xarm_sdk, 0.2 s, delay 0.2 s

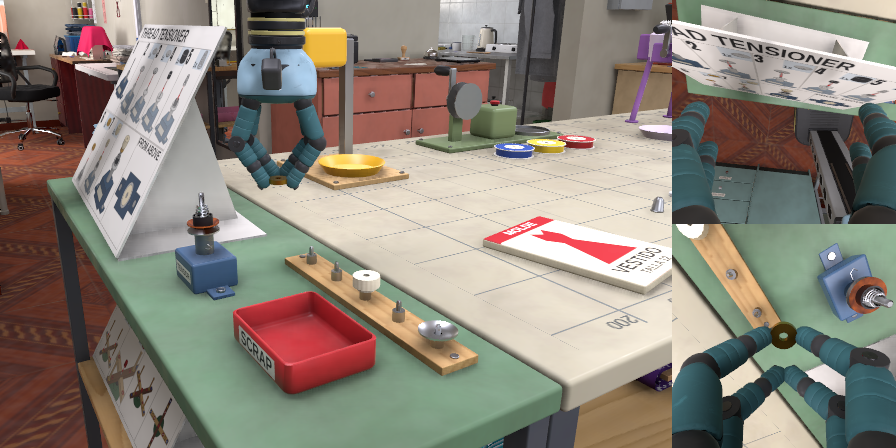R 521 -4 112, -1 0 -100, -80 60 1, 15, tips 19 -16 131, 19 16 131, -19 6 130, -19 -6 130. L 499 312 329, 0 0 -100, 0 -100 0, 112, tips 19 66 131, 19 -66 131, -19 -66 131, -19 66 131. Camera 151 -556 272, 60 73 -32, 77 -63 0
right.set_servo_cartesian([521.5, -4.4, 112.1, 179.6, -0.3, -127.2])
right.set_gripper_position(117)
right.move_thumb(18.8, -15.7, 130.7)
right.move_index(18.6, 15.8, 130.7)
right.move_middle(-18.6, 6.4, 130.5)
right.move_ring(-18.6, -5.8, 130.4)
left.set_servo_cartesian([498.8, 312.4, 329.2, 179.9, 0.1, 0.0])
left.set_gripper_position(850)
left.move_thumb(18.6, 66.1, 131.0)
left.move_index(18.6, -66.1, 131.0)
left.move_middle(-18.6, -66.1, 131.0)
left.move_ring(-18.6, 66.1, 131.0)

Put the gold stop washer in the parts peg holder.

right.set_servo_cartesian([555.6, -18.8, 45.4, 180.2, 0.0, -127.2])
right.set_gripper_position(5)
right.move_thumb(18.8, -11.4, 129.7)
right.move_index(18.6, 8.4, 128.5)
right.move_middle(-18.6, 0.2, 127.3)
right.move_ring(-18.6, 1.1, 127.4)
left.set_servo_cartesian([498.6, 312.6, 329.3, 179.9, 0.1, 0.1])
